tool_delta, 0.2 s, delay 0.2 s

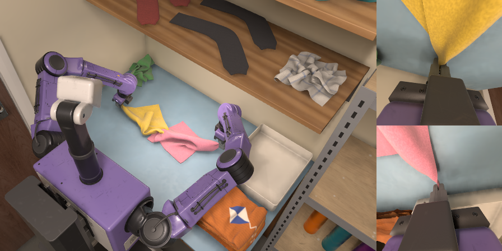R 199 1132 847, 0 100 0, 65 0 76, 2. L -295 1163 1113, -32 91 27, -51 7 -85, 7. Base. Camera 1189, 3 76 65, 100 -4 0

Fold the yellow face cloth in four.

R500500500500500500499 L500500500500500500505 B500500500
